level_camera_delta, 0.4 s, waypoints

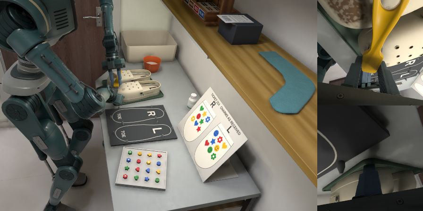R -129 850 1106, 18 73 66, -96 0 27, 0. L -140 784 1181, 22 87 -45, 95 -30 -11, 29. Base. Camera 868, 6 61 79, 99 -10 0

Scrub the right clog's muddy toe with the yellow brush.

R500508498498500501500 L536500457515498505471 B500500500
